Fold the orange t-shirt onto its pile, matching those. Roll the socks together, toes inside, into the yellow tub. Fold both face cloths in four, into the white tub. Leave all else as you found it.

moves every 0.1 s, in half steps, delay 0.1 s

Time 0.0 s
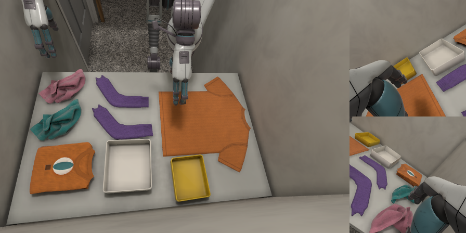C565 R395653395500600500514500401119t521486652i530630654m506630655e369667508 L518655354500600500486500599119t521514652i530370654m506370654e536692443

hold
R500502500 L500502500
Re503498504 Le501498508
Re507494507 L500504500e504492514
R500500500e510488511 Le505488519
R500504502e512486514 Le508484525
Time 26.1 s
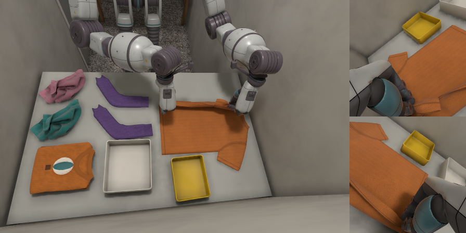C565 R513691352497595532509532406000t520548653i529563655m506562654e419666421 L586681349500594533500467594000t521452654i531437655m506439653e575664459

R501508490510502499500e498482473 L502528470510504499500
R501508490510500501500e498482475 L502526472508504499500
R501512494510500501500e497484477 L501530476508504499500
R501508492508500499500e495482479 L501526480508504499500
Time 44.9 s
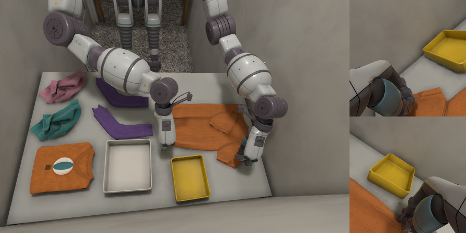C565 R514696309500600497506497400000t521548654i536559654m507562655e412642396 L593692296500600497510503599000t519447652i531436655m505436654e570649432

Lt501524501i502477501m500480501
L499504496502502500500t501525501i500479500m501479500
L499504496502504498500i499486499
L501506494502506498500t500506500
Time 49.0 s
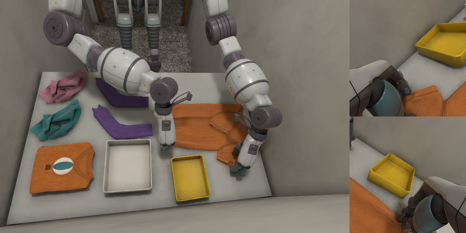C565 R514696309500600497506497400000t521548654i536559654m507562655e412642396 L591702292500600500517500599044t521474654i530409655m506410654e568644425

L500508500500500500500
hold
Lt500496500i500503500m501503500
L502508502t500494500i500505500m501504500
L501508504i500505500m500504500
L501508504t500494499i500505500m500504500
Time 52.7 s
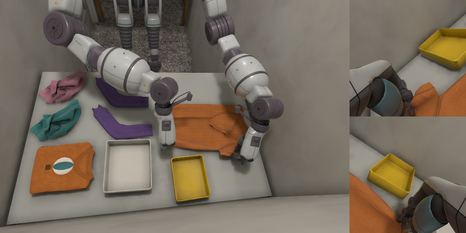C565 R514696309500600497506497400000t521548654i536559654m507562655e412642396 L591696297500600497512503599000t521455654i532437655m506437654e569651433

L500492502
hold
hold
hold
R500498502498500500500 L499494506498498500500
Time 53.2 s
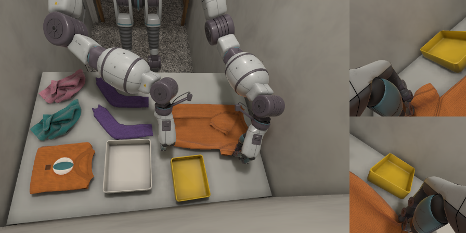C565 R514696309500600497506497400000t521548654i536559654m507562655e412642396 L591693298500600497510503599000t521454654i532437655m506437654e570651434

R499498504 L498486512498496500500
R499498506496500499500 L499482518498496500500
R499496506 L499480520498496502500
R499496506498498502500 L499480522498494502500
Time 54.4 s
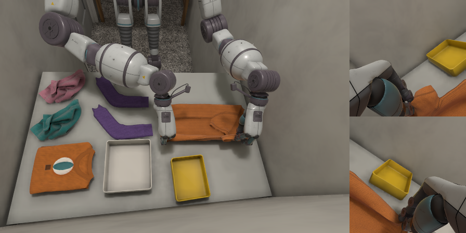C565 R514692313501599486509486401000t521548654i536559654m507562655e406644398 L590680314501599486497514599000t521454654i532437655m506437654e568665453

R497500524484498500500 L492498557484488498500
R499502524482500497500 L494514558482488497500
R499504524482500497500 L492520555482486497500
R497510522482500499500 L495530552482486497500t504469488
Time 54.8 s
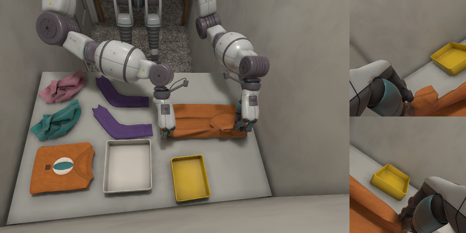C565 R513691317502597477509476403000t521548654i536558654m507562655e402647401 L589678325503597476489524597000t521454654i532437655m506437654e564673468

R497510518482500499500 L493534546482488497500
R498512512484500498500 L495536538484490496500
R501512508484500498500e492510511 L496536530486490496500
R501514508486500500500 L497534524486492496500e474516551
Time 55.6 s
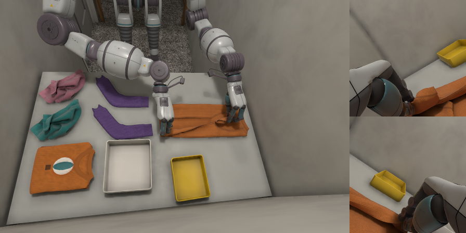C565 R513695322504590456508456411000t521548654i536558654m507562655e398653407 L588690339512589457478545587000t521454654i532437655m506437654e552683493

R498510502492500499500 L497524510492496497500e492504525
R498506500 L499514506e498502516
Le499502506
hold
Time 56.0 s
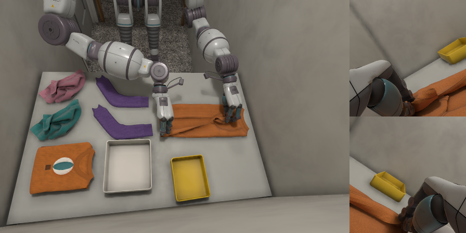C565 R513697322505587451508451413000t520548654i536558654m507562655e398654409 L587695341514587452476550583000t521454654i532437655m506437654e550684498

hold
hold
hold
L499500504
R500500498 L499500506
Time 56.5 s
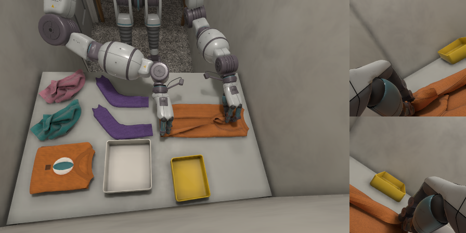C565 R513697322505587451508450414000t520548654i536558654m507562655e398654409 L587695341514587452476550583000t521454654i532437655m506437654e550684497

R501500496 L499500508
L499500508
L499502506
hold
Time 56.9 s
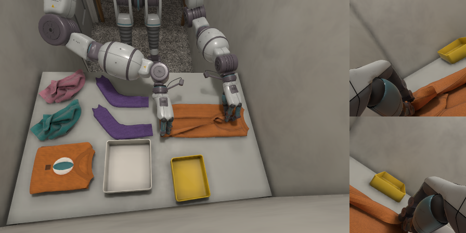C565 R513697321505587451508450414000t520548654i536558654m507562655e398654409 L587695342514587452476550583000t521454654i532437655m506437654e550684499

L500500500
hold
Ri493488494 Li497520491
Rt503520492i494495497m499498496 L500500500502500502500t503480492i497510495m500500498
R500500498502500500500t502498498i496510500m499512500 L500498498t502501498i500489501m500488500
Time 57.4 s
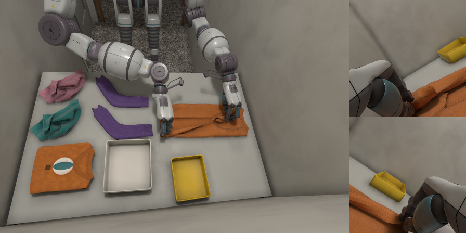C565 R513697321505587451508450414000t520549654i535560654m507562656e398654409 L587695343514587452476550583000t520454654i530437655m506437654e550684499

R500498498504500501500t503482500i498518501m500515499 L500498498504500501500t502515500i501480500m500477502
R501496496506500501500t504479501i499521500m501519500 L501498496506502501500t502520501i501479499m500481501
R500496498508500501500t501484501i499517500m500513500 L501498496508502501500i500485499m500488500
R501496496510500501500t500494500i499507499 L503496496508502503500t500506500i500494500
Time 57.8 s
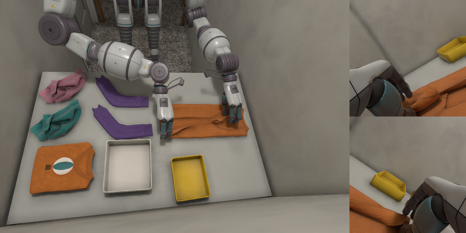C565 R513697321504588453508453412028t521533653i531581655m506582655e398654408 L587695342513588455476547585033t521469654i530416655m506415655e551683498

R500496498510500501500t500499500m500501500 L503496496510504503500t500501500i500499500m500499500
R501496496510500501500i500499500 L503496496510504501500
R501496496510500501500 L501496496510504501500
R501496496510500499500 L501498496510502503500
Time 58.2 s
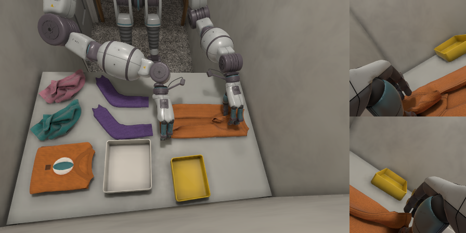C565 R513696321503591459509459409034t521531653i530585654m506585655e399652407 L587695342511591460477541588038t521471654i530413655m506413654e555682495

R500496498508500499500 L501496496508502503500
R500496498506500501500 L501498496506502503500
R500498498506500501500 L500498498506502501500
R500498498 L500496498
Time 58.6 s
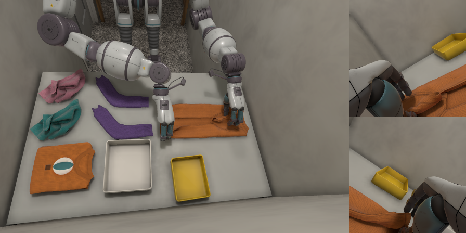C565 R513696320503593464509464407034t521531653i530585654m506585655e400651405 L587694341509593465478536591038t521471654i530413655m506413654e558681493

R500498500502500500500 L500498498502500500500
R500500500
L500500500
hold
hold
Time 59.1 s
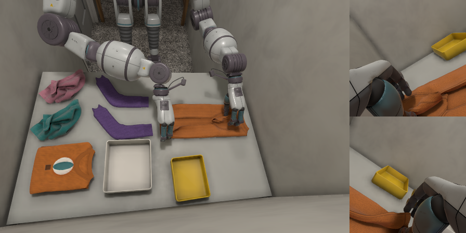C565 R513695320503594466509466406034t521531653i530585654m506585655e400651405 L587694341508594466478535591038t521471654i530413655m506413654e559680491

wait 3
R500500498504500501500 L497500495504502501500
R503500494508498501500 L495500489508502501500
R503498490510498501500 L494498485512504504500
R503498490512498502500 L494500485512504504500
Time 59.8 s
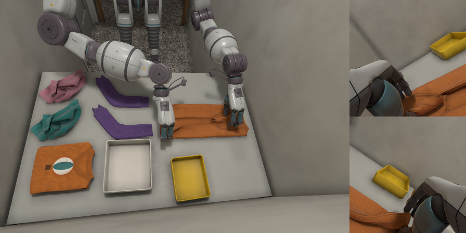C565 R514695320503595469510469405034t521531653i530585654m506585655e400650404 L586694340507595470479531593038t521471654i530413655m506413654e560680490

R503498490512498502500e506484485 L494500487512504502500
R503498490512498502500e508484485 L492498487512504502500
R503500492514498500500e508486485 L492498487514504502500
R503500492516498500500 L492500487514504504500
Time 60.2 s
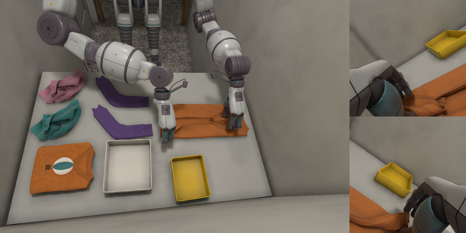C565 R514695318502597477511477403034t521531653i530585654m506585655e402648402 L585694337505597478481523596038t521471654i530413655m506413654e563678483

R503500490516498502500 L490500486516504504500
R505498491516498502500 L492498487518504505500
R505498495518498503500 L494500489520506503500
R505498495520498501500 L495500491520506503500
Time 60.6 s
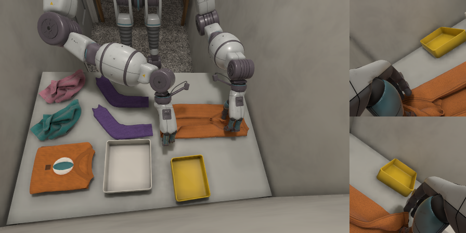C565 R515695317501599488513488402034t521531653i530585654m506585655e405645399 L583694335502599489484511598038t521471654i530413655m506413654e565675476

R505498497522500501500 L495502495520506503500
R504500499524502503500 L494504497522504503500
R504500499524504503500 L494506499526504504500
R504500499526506504500e531480484 L494506499526506504500
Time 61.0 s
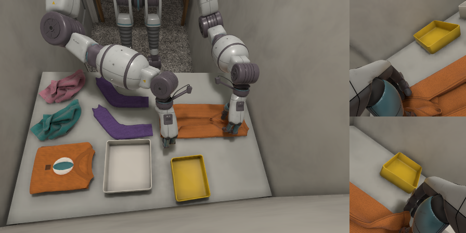C565 R516695317499600504513505401034t521531653i530585654m506585655e409642396 L582695335500600504487496599038t521471654i530413655m506413654e568672468

R502502502524506503500 L496504501524506503500
R503502507520504503500 L497504508520504503500
R500502514512502502500 L497502520514502502500
R497500524 L497500532
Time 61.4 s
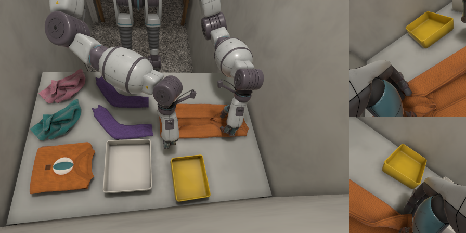C565 R517696318498598520509520402034t521531653i530585654m506585655e415639393 L581696337498598520491480598038t521471654i530413655m506413654e570667460

R497502536 L495500546
R496502542 L495500552
R496504542 L494500554
R496504540 L495500550
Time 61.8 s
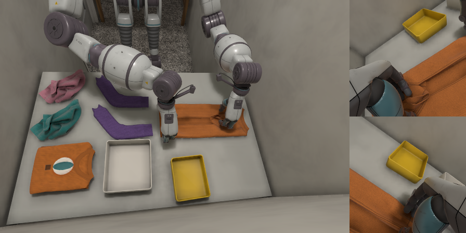C565 R516696326498598520509520403034t521531653i530585654m506585655e413642395 L580696346498598521491479597038t521471654i530413655m506413654e571669466

R497504536e483508508 L497502550
R497502536e483506508 L497500548
R497502534e485508508 L495500548
R497502534e488510510 L496500544
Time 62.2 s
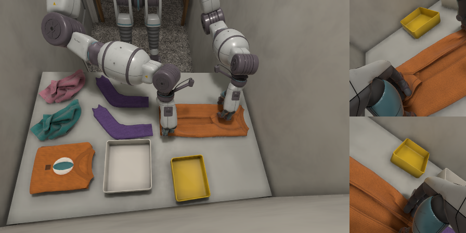C565 R515697333498598520509520402034t521531653i530585654m506585655e409644397 L579696356498598521491479597038t521471654i530413655m506413654e572672476

R498504530e489510508 L496502540
R498500526 L497500534
R497502520 L498500526
R498498516 L499500520
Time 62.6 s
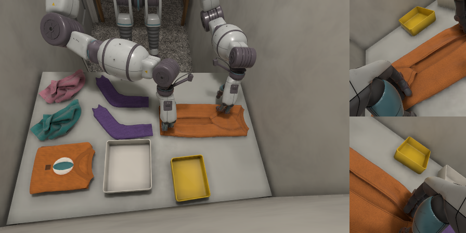C565 R515697339498598520509520403034t521531653i530585654m506585655e406646399 L578696363498598520491479597038t521471654i530413655m506413654e573674484

R498494512 L500492514
R498488512 L498488514
R497482510 L501482510
R497478508 L501480508
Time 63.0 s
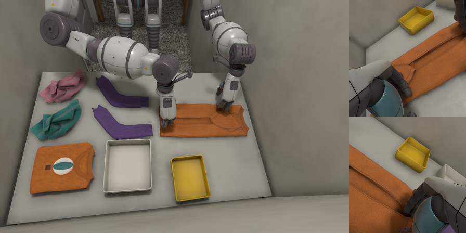C565 R514695342498598520509520403034t521531653i530585654m506585655e405647400 L578695367498598521491479597038t521471654i530413655m506413654e573674487

R499478506 L501480508
R499476506 L499480506
R499476506 L501478504
R499476504 L502478502
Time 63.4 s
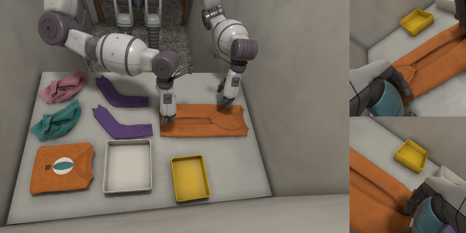C565 R514691343498598520509520403034t521531653i530585654m506585655e404646399 L578691369498598521491479597038t521471654i530413655m506413654e574674487

R500478502 L502478502
R498480502 L500482502
L500488500
hold
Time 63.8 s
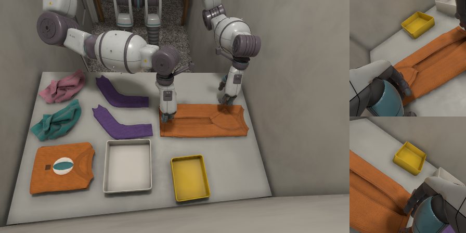C565 R513687344498598520509521403034t521531653i530585654m506585655e404645399 L578687369498598521491479597038t521471654i530413655m506413654e575673486

R500500500
L500498500
hold
hold
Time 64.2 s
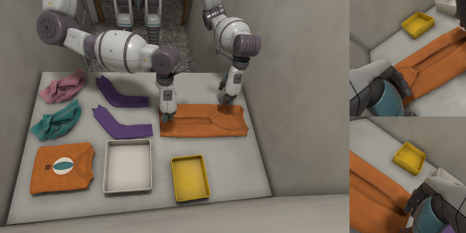C565 R513686344498598521509521403034t521531653i530585654m506585655e404645398 L578686369498598521491479597038t521471654i530413655m506413654e575673486

R498500502 L498502500 B500500501
R492500501500502498500 L492502497 B501500503
R484500502500504498500e484496502 L484500496500502500500 B503500506
R475500504500504500500 L479498495500504500500 B505500510
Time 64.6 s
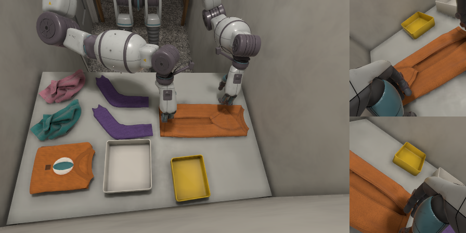C565 R513686344498598521509521403034t521531653i530585654m506585655e404645398 L578686369498598521491479597038t521471654i530413655m506413654e575673486

R467500503500506500500 L473500492500506500500 B507500514
R461504506502506500500 L467504491500508500500 B508500517
R456502507502508500500 L461502489500508500500 B510500519
R450500507500508502500 L457498488500508500500 B510500521
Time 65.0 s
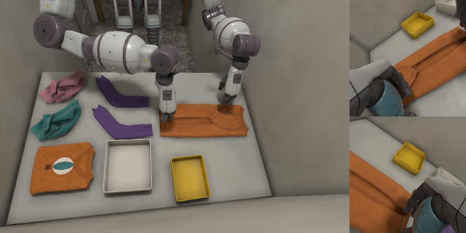C565 R513686344498598521509521403034t521531653i530585654m506585655e402645395 L578686369499598521491479597038t521471654i530413655m506413654e575673486

R447500510500508500500 L455500489500508500500 B511501522
R445500509500510500500 L453502488500510500500 B511501523
R446500510500510500500 L453500489500510502500 B512500524
R448500510500508502500e454498509 L453500488500510502500 B511500524
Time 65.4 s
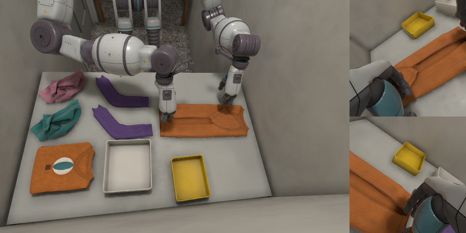C565 R513686344499598520509520402034t521531653i530585654m506585655e401646389 L578686369499598521491479597038t521471654i530413655m506413654e574674485

R448502509502508501500e454496508 L456500488500508500500 B511500522
R452500509502508501500 L458500488500508500500 B510500520
R456500507502508501500 L463498491500506500500 B509500518
R463500505500506500500 L469500492500506500500 B508500517
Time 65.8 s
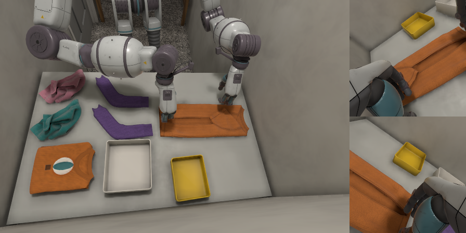C565 R513686344498598521509521403034t521531653i530585654m506585655e399646383 L578686369498598521491479597038t521471654i530413655m506413654e573675485

R470500507500504500500 L475500494500506500500 B506500514
R479500505500504500500 L480500495 B505500510
R484498503 L486500497500502500500 B503500506
hold
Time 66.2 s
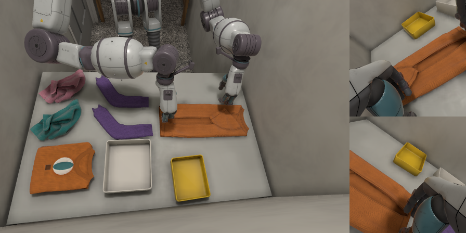C565 R513686344498598521509521403034t521531653i530585654m506585655e399647379 L578686370498598521491479597038t521471654i530413655m506413654e573675485

hold
hold
L499500515498498499500
R500500500 L500500530494494498500
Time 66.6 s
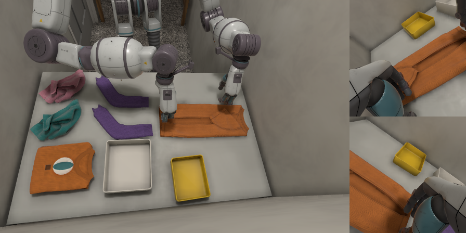C565 R513686344498598521510521403034t521531653i530585654m506585655e399647379 L578686370498598521491479597038t521471654i530413655m506413654e573675485

L497500548490490498500
L497498561488488498500
L496500573486486497500
L497502578484486496500
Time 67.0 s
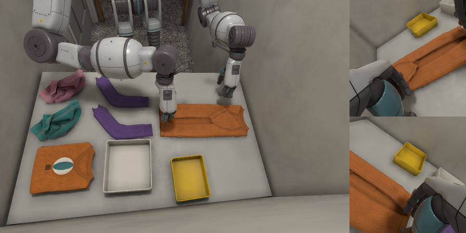C565 R513686344498598521510521403034t521531653i530585654m506585655e399647379 L578686380499599513483487598038t521471654i530413655m506413654e570678496

L498502576484486496500
L497502567486488497500
L498502552490490498500
L498502540494492500500
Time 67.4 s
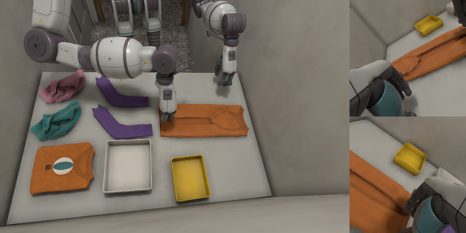C565 R513686344498598521510521403034t521531653i530585654m506585655e399647379 L577686394500600502474498597038t521471654i530413655m506413654e563679518

L499500521
hold
L500500500500500500500
hold
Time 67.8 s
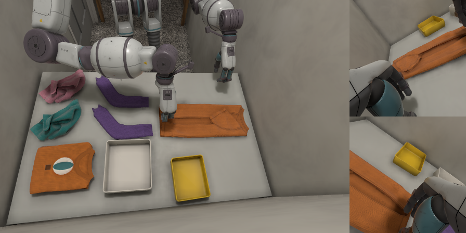C565 R513686344498598521510521403034t521531653i530585654m506585655e399647379 L577686398500600500471500596038t521471654i530413655m506413654e560679525

hold
L500500500
hold
R500502500502496501500
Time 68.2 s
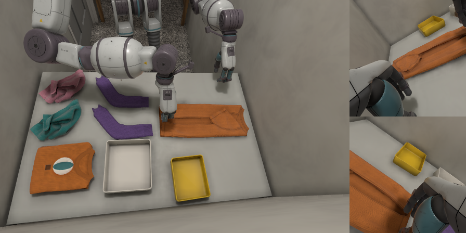C565 R513686344498598521510521403034t521531653i530585654m506585655e399647379 L577686398500600500471500596038t521471654i530413655m506413654e560679525

R501502503504490501500e500504504
R503502503506486502500 Le492502497
R505502504506482502500e504510508
R502502505508478501500e504514512
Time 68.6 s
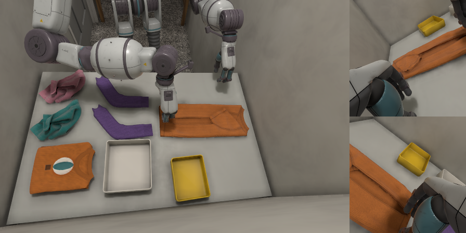C565 R514686345496597523516524404034t521531653i530585654m506585655e399647379 L577686398500600500471500596038t521471654i530413655m506413654e560679525

R504504508508472501500e503518514
R505502504508468501500e504514512
R505504504511464500500e505516515
R503502503511462498500e505518517
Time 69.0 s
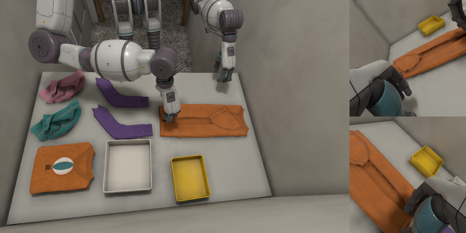C565 R514687346490596527535529411034t521531653i530585654m506585655e400650381 L577686398500600500471500596038t521471654i530413655m506413654e559679525

R503502503510460497500e506520519
R503502503507456494500e506520519
R502500501505454491500e505520521
R501502498506454489500e504522523
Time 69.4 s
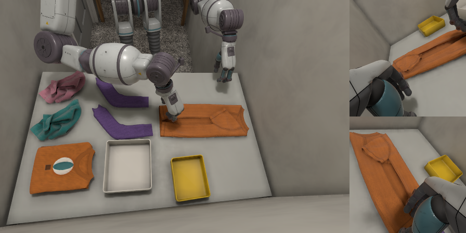C565 R514687347484594529561533428034t521531653i530585654m506585655e401653385 L577686398500600500471500596038t521471654i530413655m506413654e559679525

R502500494504454489500e507522522
R502502494501454485500e506522524
R501502492497454484500e506522525
R500502489496456482500e505520525
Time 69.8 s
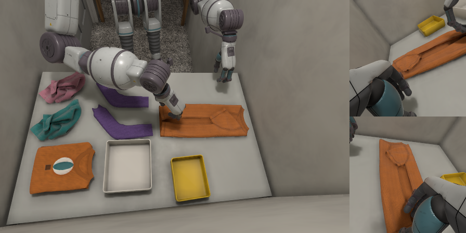C565 R515687346483595525584527452034t521531653i530585654m506585655e402658389 L577686398500600500471500596038t521471654i530413655m506413654e559679525

R499502487494458481500e506518524
R499504487494460481500e504520523
R497502484492464480500e505518521
R497502484491468479500e505516521
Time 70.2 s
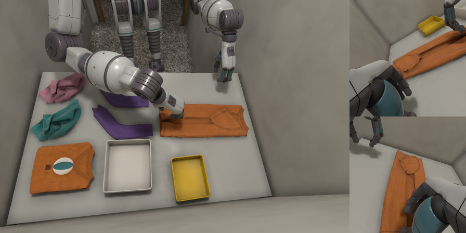C565 R515687343490598516597513479034t521531653i530585654m506585655e403662394 L577686398500600500471500596038t521471654i530413655m506413654e559679525

R497500484488470481500e503514520
R499502485487474483500e504514518
R497504486489478483500e505512517
R497502486490482486500e503510514
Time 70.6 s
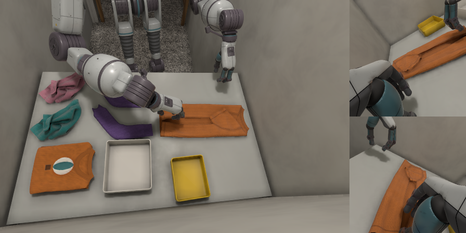C565 R515688339501600507600499498034t521531653i530585654m506585655e404665398 L577686398500600500471500596038t521471654i530413655m506413654e559679525

R498500489492486488500e502508511
R498504493493488491500e503508510
R498502493494492493500
R500498496497496497500
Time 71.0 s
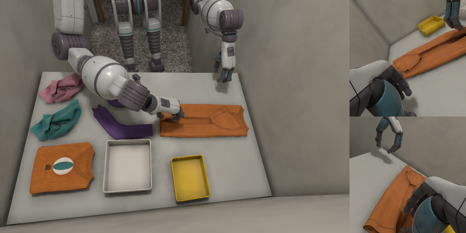C565 R515688336509600502599491509034t521531653i530585654m506585655e405667401 L577686398500600500471500596038t521471654i530413655m506413654e559679525

R499500497499498497500
hold
R500500500500500500500
hold
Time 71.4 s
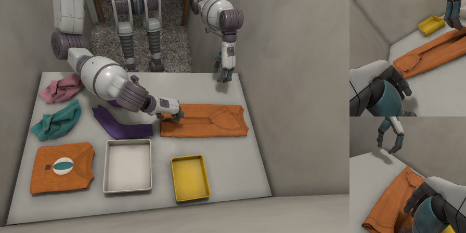C565 R515688336511599501599489510034t521531653i530585654m506585655e404667401 L577686398500600500471500596038t521471654i530413655m506413654e559679525

Rt500499500i500501500m500501500
R500504500t500496500i500504500m500504500
R500510500t500493500i500508500m500508500
R500518500t500494500
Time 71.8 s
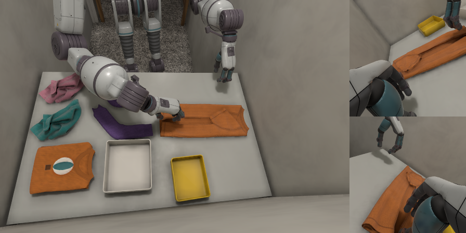C565 R515688336510599501599490510037t521529653i530586654m506587655e404667401 L577686398500600500471500596038t521471654i530413655m506413654e559679525

R499524502t500496500
R499526502
R499528504
R501524503
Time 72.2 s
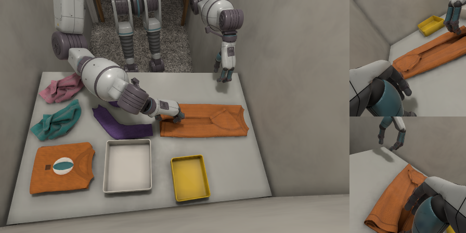C565 R515693336510599501599490510049t521523653i530593655m506593655e404668403 L577686398500600500471500596038t521471654i530413655m506413654e559679525

R501520503
R500510500
hold
hold
